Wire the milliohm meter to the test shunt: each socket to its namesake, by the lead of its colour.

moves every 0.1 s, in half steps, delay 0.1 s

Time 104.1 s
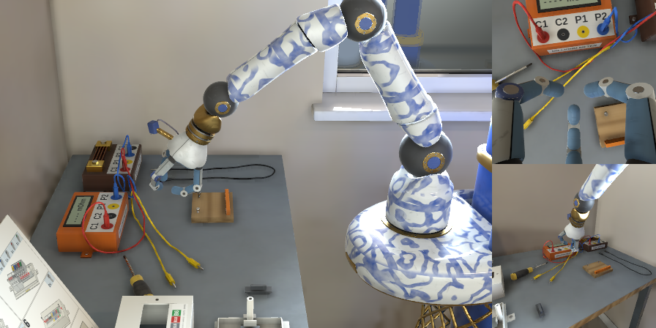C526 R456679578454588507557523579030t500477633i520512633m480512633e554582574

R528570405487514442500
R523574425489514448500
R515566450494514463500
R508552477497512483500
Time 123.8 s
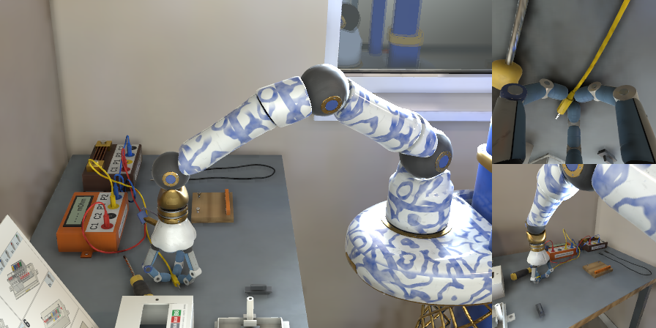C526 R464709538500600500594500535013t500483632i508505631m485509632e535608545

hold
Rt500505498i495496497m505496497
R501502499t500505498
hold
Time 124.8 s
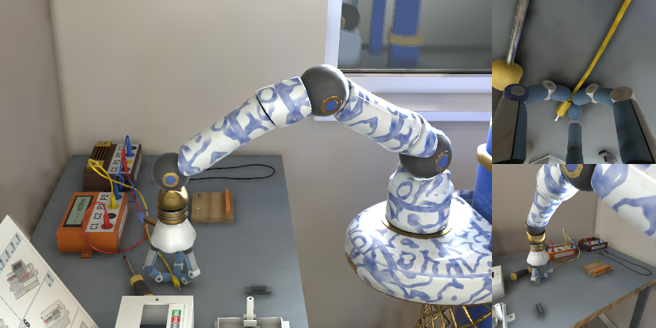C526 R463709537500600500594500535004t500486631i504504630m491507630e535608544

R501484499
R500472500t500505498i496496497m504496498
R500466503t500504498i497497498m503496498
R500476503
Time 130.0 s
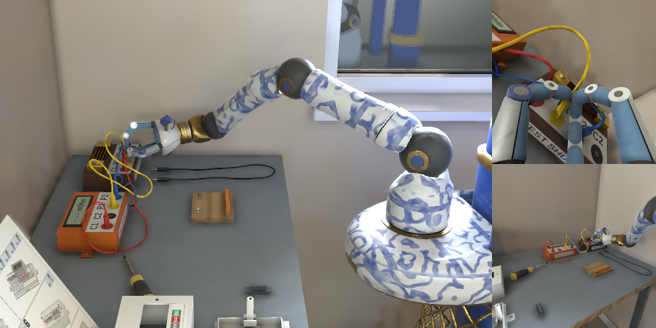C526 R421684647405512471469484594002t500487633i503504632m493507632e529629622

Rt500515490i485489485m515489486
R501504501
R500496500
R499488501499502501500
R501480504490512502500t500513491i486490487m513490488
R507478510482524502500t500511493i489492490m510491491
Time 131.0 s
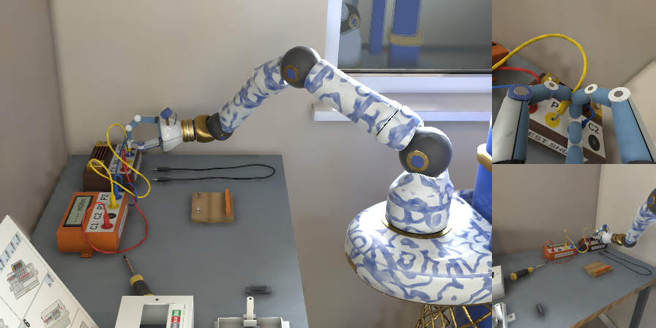C526 R422679650401508487487497599002t500488633i503504632m492507632e531620619

hold
hold
R496510499
R493520499
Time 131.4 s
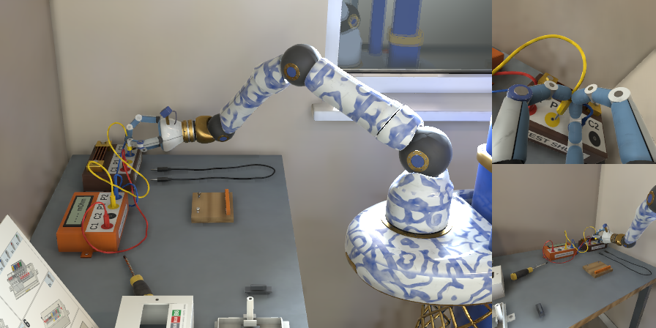C526 R423679650401508490490500600002t500488633i503504632m492507632e531620619

R490522499
R492516500
R493510502
R496510501
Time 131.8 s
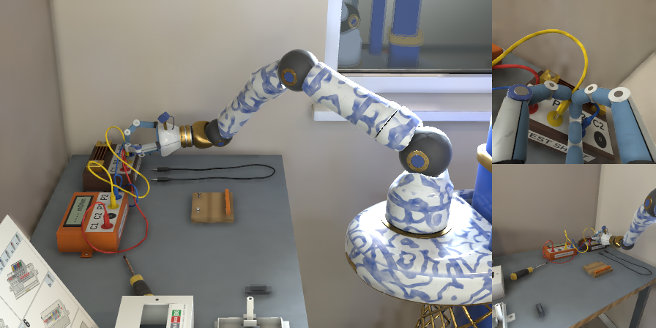C526 R421683650401508490490500600002t500488633i503504632m492507632e530623619

R497510500
R500508500
Rt500512492i488491489m511491490
Rt500513491i487490487m513490488
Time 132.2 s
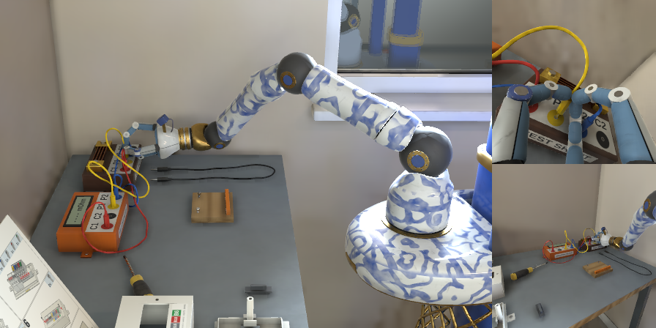C526 R420685650401508490490500600002t500488633i503504632m493507632e529625619

Rt500514490i485490486m514489487
Ri484489485m515489486
R500504500500500497500t500515490
R500504500501500484500
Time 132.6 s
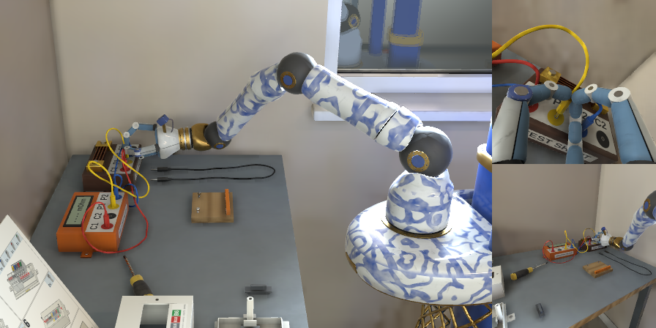C526 R420685650401508490490500600002t500488633i503503632m493507632e529625619

R500504500502500472500
R501504499504500465500t500513491i486490487m513490488
R503504500504500462500t500514489i485489485m514489486
R504506501504500462500t500515489i484489484m515488485
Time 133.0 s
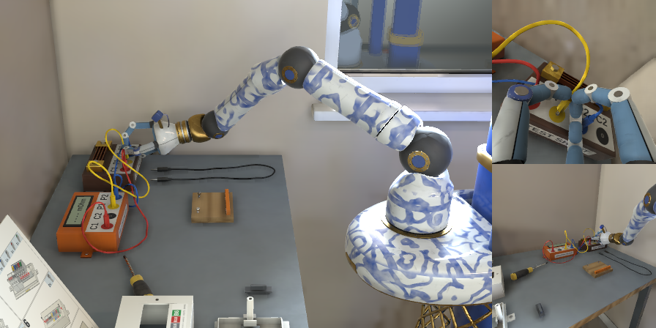C526 R420685650404524490490500599002t500488633i503504632m493507632e530620616

R504508501504500462500
R503512503504500462500
R500512500502500463500
R501518501502502475500
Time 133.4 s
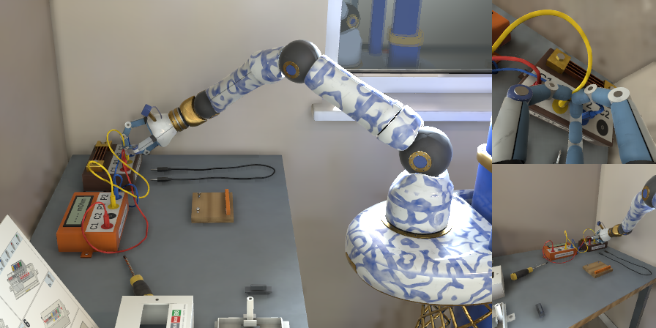C526 R421687650413549491490500599002t500488633i503503632m493507632e530615612

R501528501
R499536501
R494542500m515488486
R497542497
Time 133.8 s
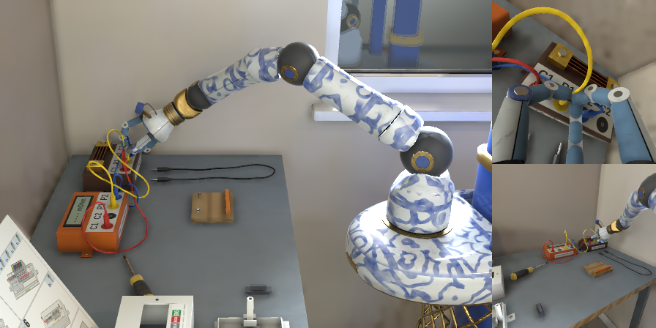C526 R421687650418557492491500600002t500488633i503503632m493507632e528616609

R501536493
R506536497
R507538501
R503538508
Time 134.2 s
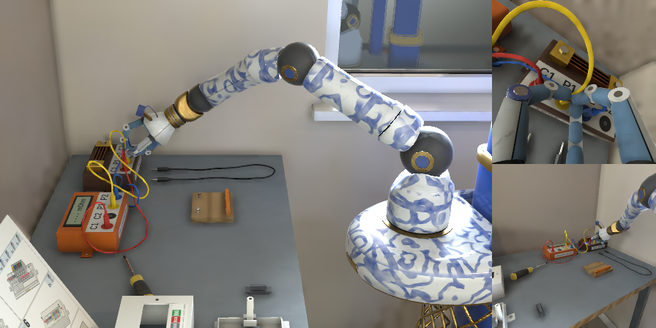C526 R421688650418556492491500600002t500488633i503503631m493507632e528616609

R499538510
R497534506
R497528500
R499520499
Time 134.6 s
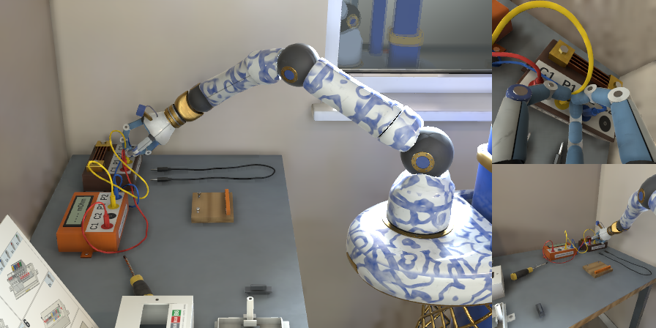C526 R421688650418557492491501600002t500487632i503503631m493507631e528617610

R499514499
R499512501
R499512501
hold
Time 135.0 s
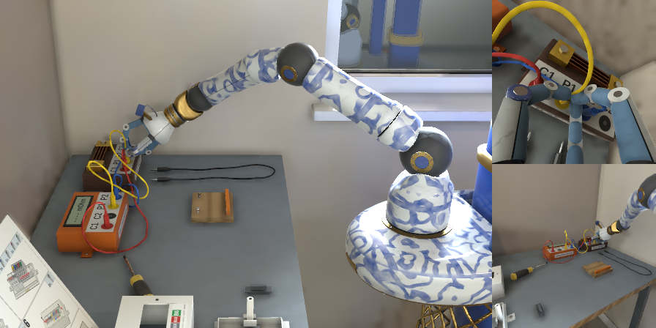C526 R421688650419557492491500600002t500487633i502503631m493507632e528616609

hold
R500510500t500514491i487491487m513490488
R500508500t500506495i497497494m504495494
R500506500t500497499i510504500m494500500
R500504500t500493500i514507501m490503501
R500500500t500493501i516507503
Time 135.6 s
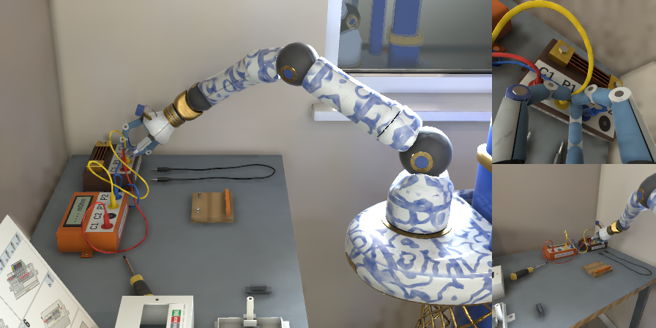C526 R421688650419558492491500600004t500486632i504504630m492507631e528616609

R499496499t500494501i513506502m493502502
Rt500498500i508504501
Ri505503501m499500500
Rt500501500i502502501
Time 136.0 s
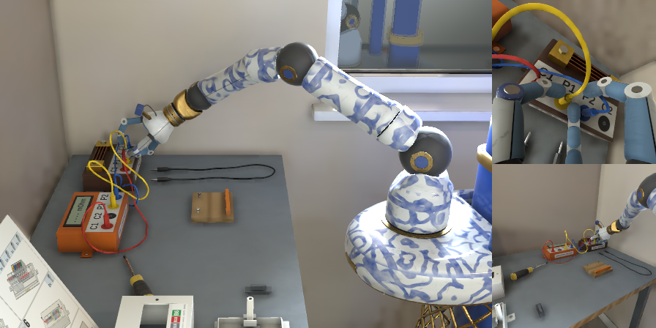C526 R421688650419558492491500600026t500479632i520510632m483510633e528616609

Ri500501501
Ri499501500
R503498500t500497500i501502500m497502500
R516488501500506500500
R528476502504510501500i501502500
R535468501523514500500i500501500
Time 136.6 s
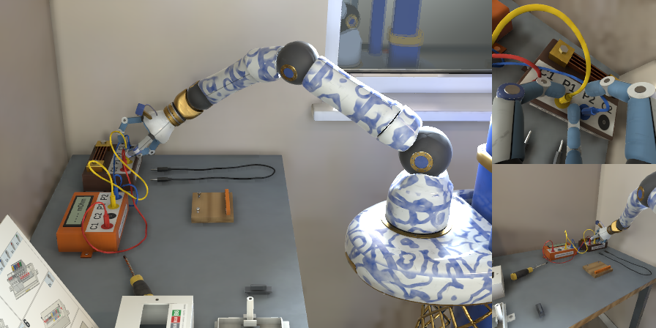C526 R422687651419558493492500600030t500478632i522513633m481511632e529614608

R535470498541516498500i498499499
R535474492552516492500
R537480491554518485500i498498500
R539484485559518477500
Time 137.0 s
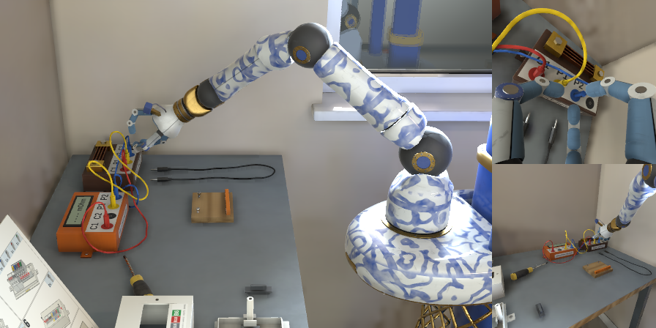C526 R430681651420558516502476597031t500477632i521513632m480511633e534602599

R542484482563518467500
R539482480560514458500
R537482483553508451500
R534486485542502443500
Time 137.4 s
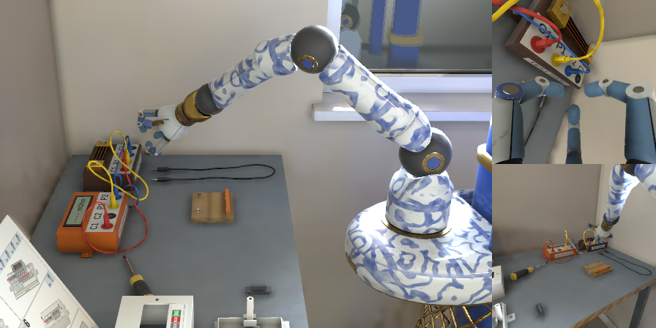C526 R439678649436560548502438579030t500477632i520512633m480511633e534598576

R532488484532494439500
R532488484522484437500
R532492484515474439500
R532496487511462443500
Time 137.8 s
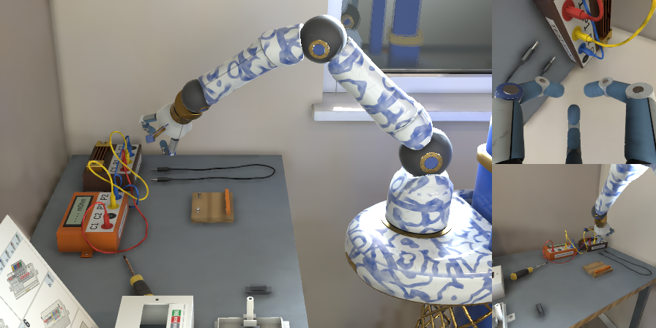C526 R447676646460568562469427561030t500477632i520511633m480511633e538594582

R531498488508454446500
R531498488504448448500
R530498487502446449500
R531500488499442452500
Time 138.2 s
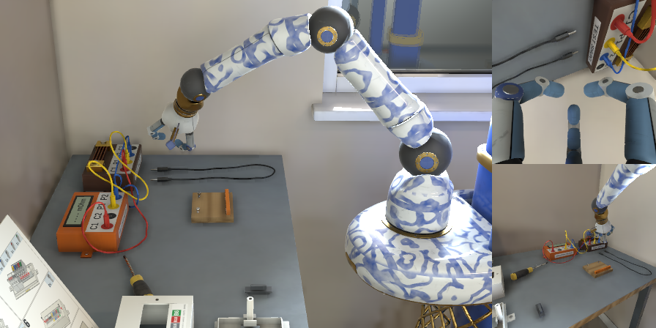C526 R454676643470578555427444539030t500477632i520511633m480511633e543591590

R531504488499442455500
R531510491497438455500
R528512488494436458500
R530516490494436460500
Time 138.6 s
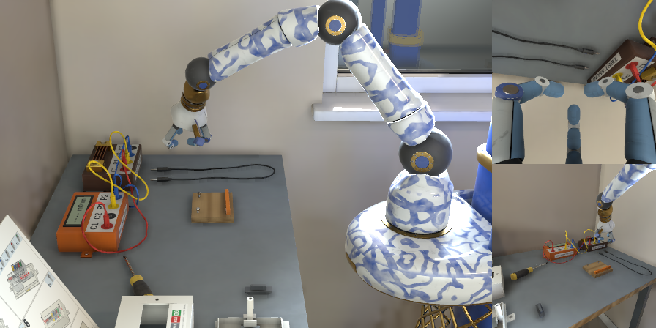C526 R460677640476587544404473502030t500477632i520511633m480511633e547589597

R530520490494434463500
R530524490492432465500
R527526490490432468500e508514547
R527530490488430469500e506520551
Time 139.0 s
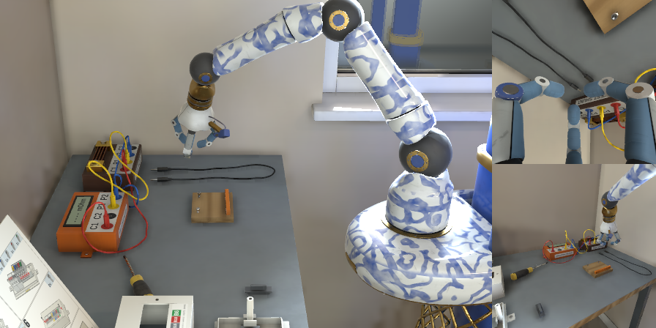C526 R467681637483594530409497458030t500477632i520511633m480511633e550589604

R525532491487430473500
R524536493486430475500
R521536493484428479500
R517538494484428482500
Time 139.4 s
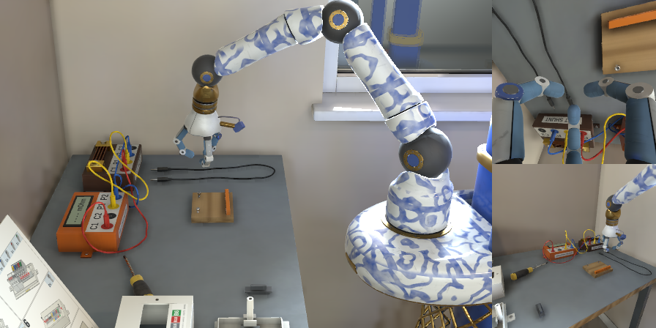C526 R472688635492599515442508419030t500477632i520511633m480511633e551594614

R515536496484430485500
R511534497487434487500
R506528500491444494500
R503524500496460499500
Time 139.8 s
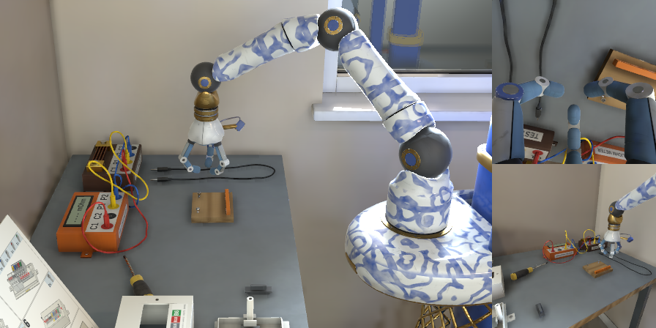C526 R476695633499600502489502401030t500477632i520511633m480511633e550601623

R501520499499476499500
R501512499500488500500
hold
hold
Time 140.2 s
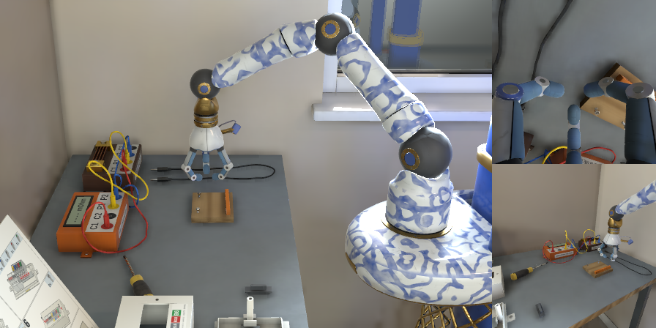C526 R476699633500600500510500401030t500477632i520511633m480511633e550604626

hold
B501499500
B506493500
B517482500
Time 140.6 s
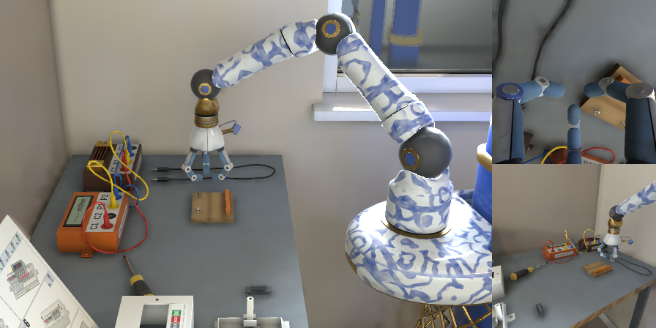C526 R476699633500600500511500401030t500477632i520511633m480511633e550603626

B528470500
B534464501
B533464501
R500498500 B527470501
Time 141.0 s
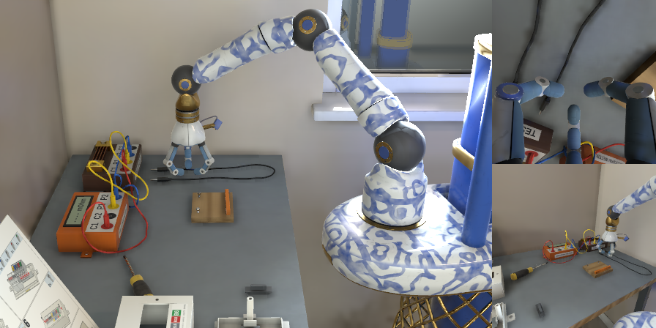C526 R462699642500600500511500401030t500477632i520511633m480511633e538603634

B516482500
hold
hold
hold
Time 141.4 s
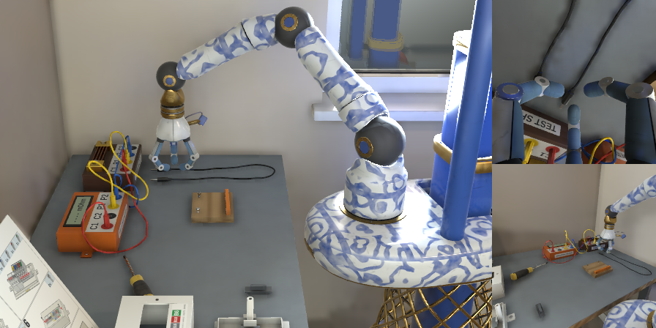C526 R454699647500600500511500401030t500477632i520511633m480511633e528604640

hold
hold
hold
R491514492
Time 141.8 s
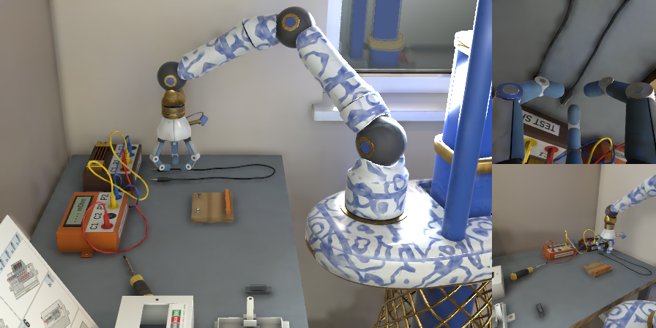C526 R455699647500600500511500401030t500477632i520511633m480511633e528603640

R481528485500498500500
R476536485
R477536489
R487532493
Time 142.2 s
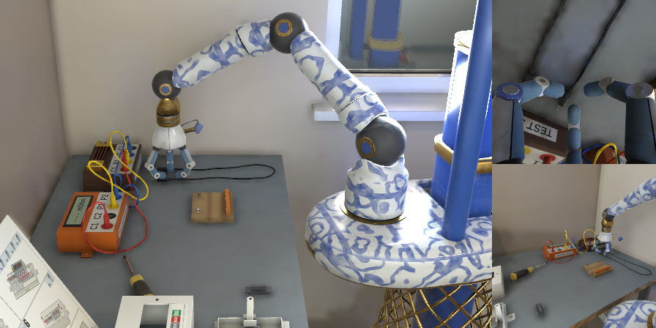C526 R451705645500600500511500401030t500477632i520511633m480511633e525607640

R494526497
R497514500
hold
hold
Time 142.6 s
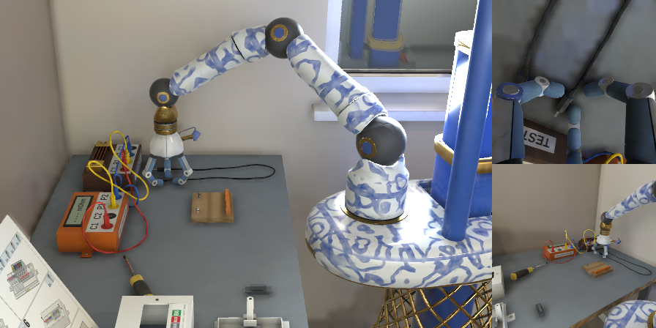C526 R449709644500600500511500401029t500477632i520511632m480511632e522610640

R500504500t500504501i496498501m504498501
hold
Rm504498500
Rt500503500i496498500m504497500
Rt500503500i496498500m504497500
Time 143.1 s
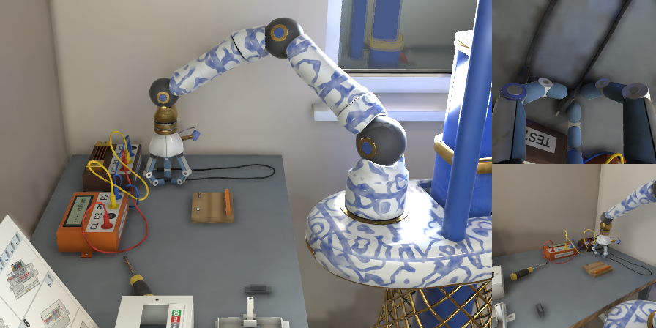C526 R449709644500600500511500401021t500481632i516509632m484510632e522610640

Rt500503500i496498500m504498500
Rt500498501i496498501m500500501
Ri496498501
Ri496498500
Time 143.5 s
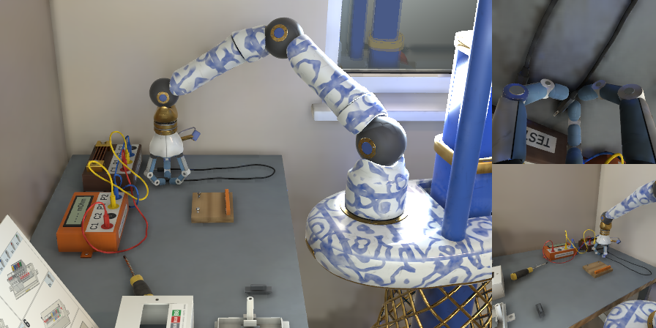C526 R449709644500600500512500401014t500483632i512507632m487508632e522610640

Ri496497500m499501500
Rt500501500i500499500m501500500
Rt500503499i498498498m504498498
Rt500506498i495496496m507496496
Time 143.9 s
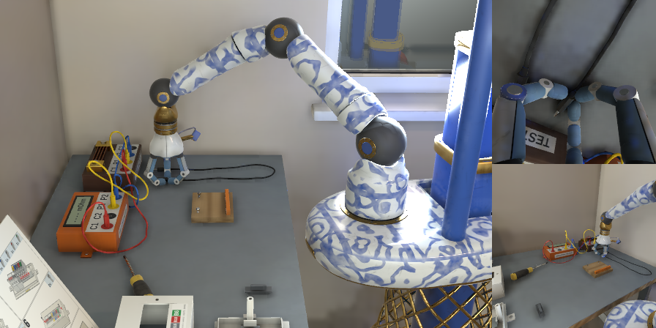C526 R449709644500600500512500401013t500482632i508505632m487508632e522610640

Rt500507496i493495494m509495494
Rt500506497i493495495m507495495
Rt500506497
hold
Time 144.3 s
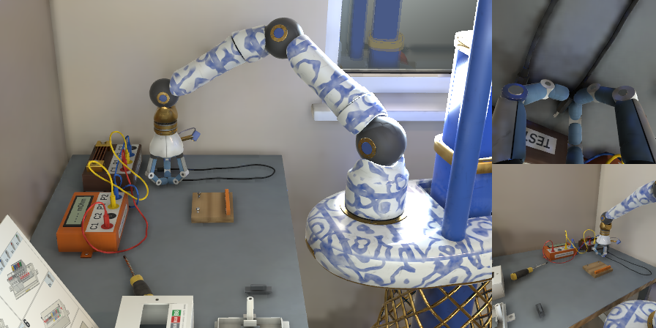C526 R449709644500600500511500401007t500484631i506505630m492507630e522610640

hold
Rm505495497
hold
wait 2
R501496499
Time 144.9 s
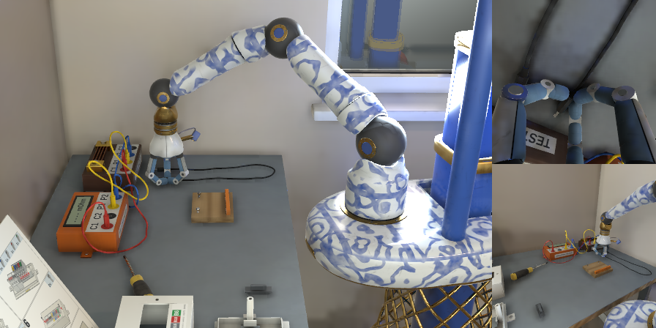C526 R449709644500600500511500401006t500484631i506505630m492507630e522610640

R501488499
R500478500
R500466500t500507497i494495496m505495496
R500468500
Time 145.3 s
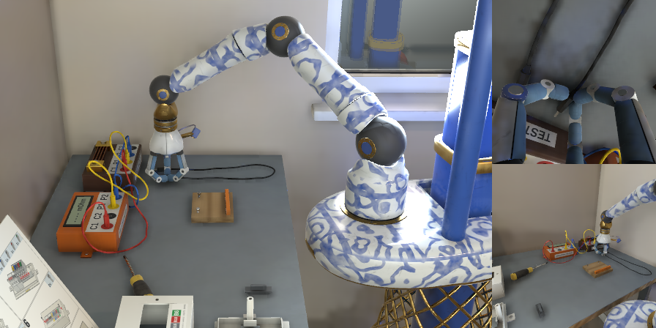C526 R449706644500600500512500401006t500484632i506504630m492507630e522609640

hold
hold
hold
R509492506500508500500t500511494i490493491m510492492
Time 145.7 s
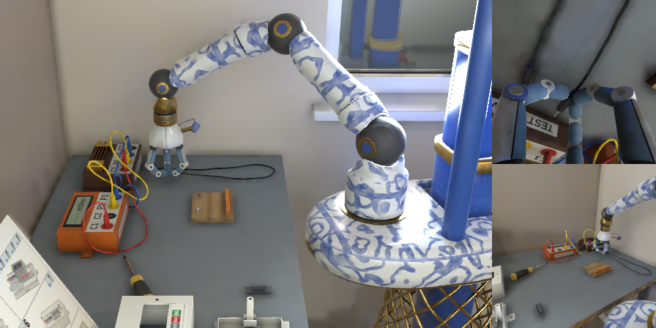C526 R450703644500600500511500401006t500484632i505504631m492507631e523607639

R517484514500520500500t500514491i486491487m513490488
R524478518500540500500m514490488
R524478518501556499500
R524478518501566499500t500514492
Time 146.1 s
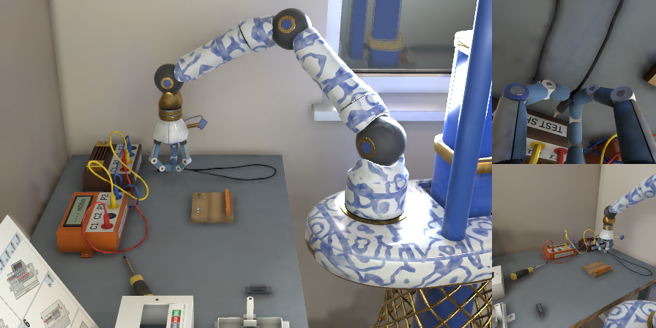C526 R453700647500600500491500400005t500485632i504505630m493507631e526604639

R524478518500572500500
R523478519499576499500
R517478520500574500500
R512478520503574506500i486489487m514489487e515478487
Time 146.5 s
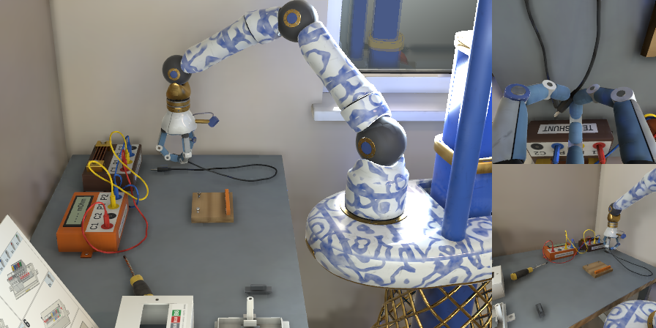C526 R458695651500600500442500418005t500486632i504505631m493507631e529599635

R507478521506574511500
R502480521506572514500
R493480518509572517500
R489482517509572520500
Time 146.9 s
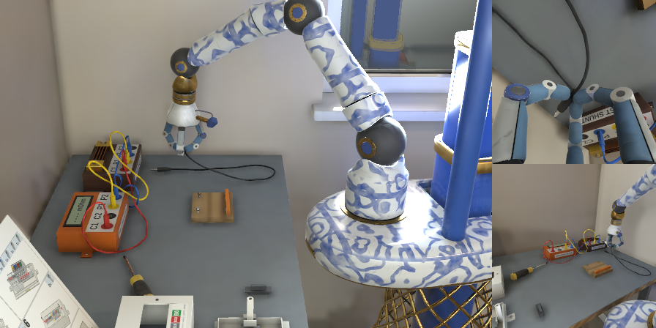C526 R459691655493600506409496459005t500486632i504505631m493507631e532594631

R486484517506570523500
R483486517503570525500
R483486514503570528500
R482488513503568531500
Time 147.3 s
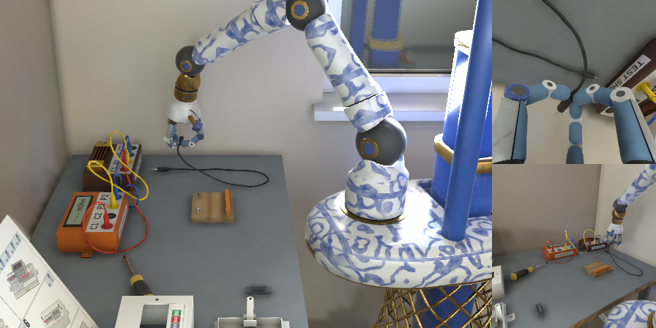C526 R455688659482597516402481508005t500486632i504505631m493507631e533589625

R482488513500568534500
R479490513498566537500
R479490513498564540500
R479492510496562541500
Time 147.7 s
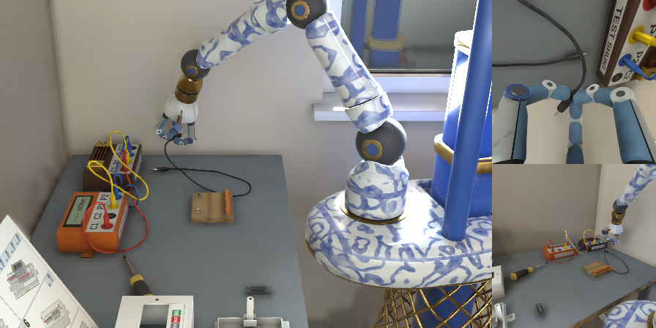C526 R451686663469591528425459551005t500486632i504505631m493507631e533586617

R479490510494562544500
R478492512492560545500
R478494512491558547500
R476494510489554551500
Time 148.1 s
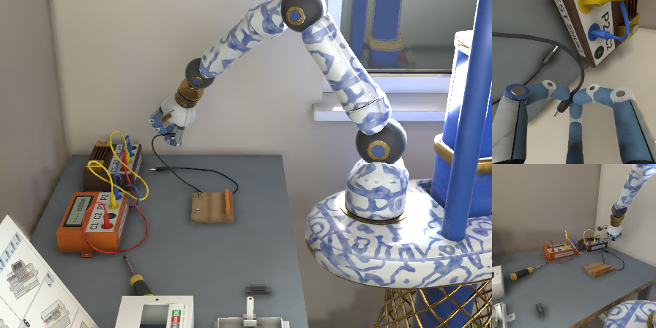C526 R446684665457581540469445578005t500486632i504505631m493507631e530585608

R476492510487552554500
R475492512485550555500
R470492513484544557500
R471494516480526561500e482516507
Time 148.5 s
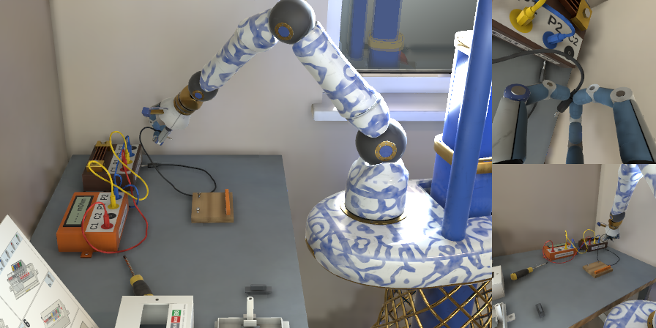C526 R440682668445567550521453586005t500486632i504505631m493507631e523589596

R471496519475508565500
R471496522468490564500
R466494520465474558500
R466494517472458548500e516534633
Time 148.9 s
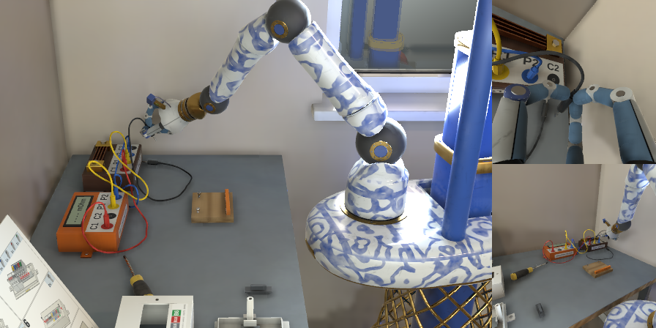C526 R433680672421546541539485591005t500486632i504505631m493507631e522591606

R466496515482448538500e506552617
R466504509490444530500e496564602
R468508508496448524500
R469510503499462516500
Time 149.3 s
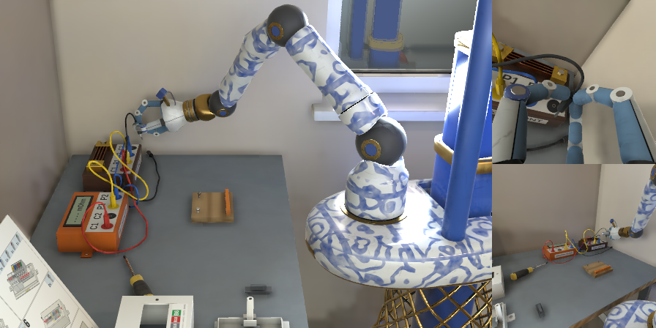C526 R425679673404527506507502600005t500486632i504505631m493507631e523600630

R472510500500478506500
R482506499501490501500
hold
hold
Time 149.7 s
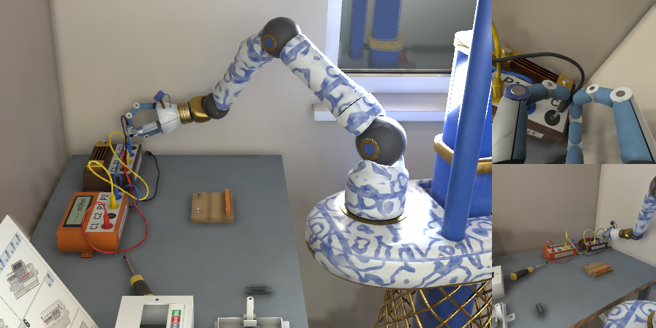C526 R420681673403522492493503600005t500486632i504505631m493507631e520609637

R500498500
hold
hold
hold
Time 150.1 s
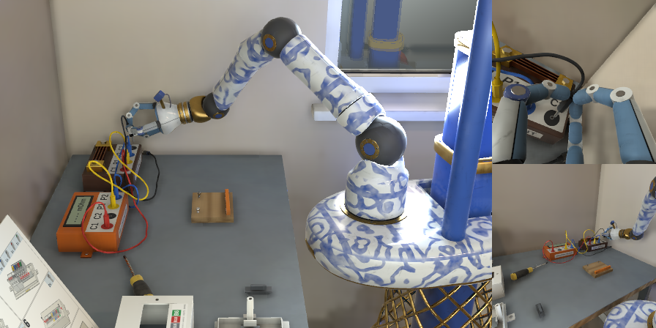C526 R420681673403522492493503600005t500486632i504505631m493507631e520609638

hold
hold
hold
hold
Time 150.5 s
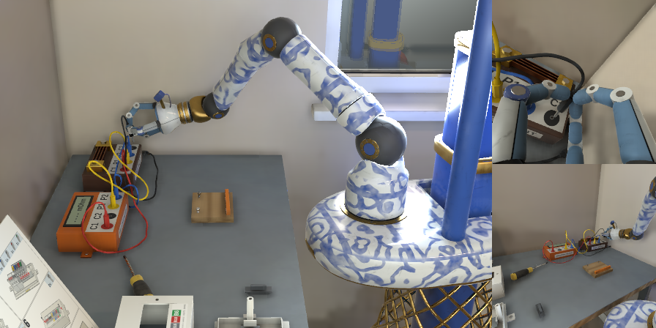C526 R420681673403522492493502600005t500486632i504505631m493507631e520609638

hold
hold
hold
hold
